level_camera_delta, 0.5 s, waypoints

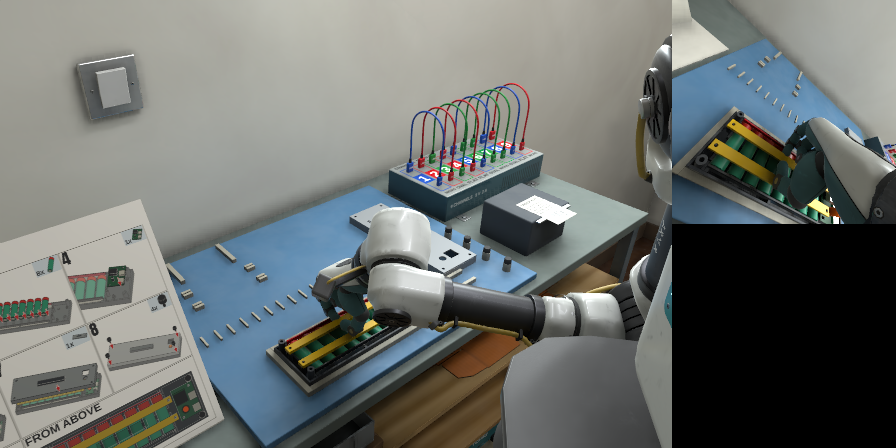R 2 565 648, 4 100 2, -61 1 79, 1, tips 18 35 106, 19 58 107, 7 45 63, -10 43 56, -22 42 51. Base. Camera 595, -1 51 86, 100 1 0

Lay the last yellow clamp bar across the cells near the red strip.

R500500500500500500503t500498500i500502500m500500500r500500500l500500500 B500500500
